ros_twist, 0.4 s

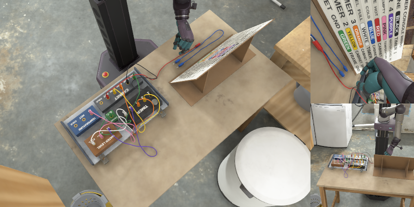R 415 51 85, 0 -61 -79, 100 2 -1, 11, tips 15 28 124, 15 65 125, 7 43 74, -10 40 66, -21 39 59. Base. Camera 930 -433 1149, -33 21 -92, 63 77 -5

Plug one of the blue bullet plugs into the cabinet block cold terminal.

twist: {linear: {x: 0.001, y: 0.004, z: -0.039}, angular: {x: 0.00, y: 0.00, z: 0.00}}
gripper: {position: 0.011}
thumb: {thumb_x: 0.000, thumb_y: 0.000, thumb_z: 0.000}
index: {index_x: 0.000, index_y: 0.000, index_z: 0.000}
middle: {middle_x: 0.000, middle_y: 0.000, middle_z: 0.000}
ring: {ring_x: 0.000, ring_y: 0.000, ring_z: 0.000}
little: {little_x: 0.000, little_y: 0.000, little_z: 0.000}
cmd_vel: {linear: {x: 0.000, y: 0.000}, angular: {z: 0.000}}
